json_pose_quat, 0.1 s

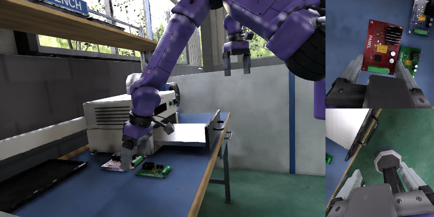R 479 76 332, 0 0 -100, 0 -100 0, 94. L 393 580 102, 24 23 -95, 70 -72 0, 79. Camera -189 695 340, 92 -36 -15, -38 -92 -10
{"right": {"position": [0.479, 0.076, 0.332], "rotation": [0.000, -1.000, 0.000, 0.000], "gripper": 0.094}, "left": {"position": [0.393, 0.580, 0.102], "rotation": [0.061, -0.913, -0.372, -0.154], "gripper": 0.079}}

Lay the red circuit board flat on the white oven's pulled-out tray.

{"right": {"position": [0.475, 0.065, 0.332]}, "left": {"position": [0.419, 0.529, 0.125], "rotation": [0.046, -0.922, -0.366, -0.119], "gripper": 0.073}}
